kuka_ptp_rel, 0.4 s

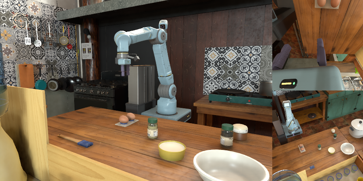R joints 98 13 -1 91 -25 90 38, -8 -448 268, 2 -1 -100, 28 -96 1, 72. Torso joints 524. Camera 686 -1348 347, -55 82 -15, 83 56 -1

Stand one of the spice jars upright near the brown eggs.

PTP_REL {A1 -1.15, A2 0.21, A3 0.27, A4 0.08, A5 0.09, A6 -0.40, A7 1.59}
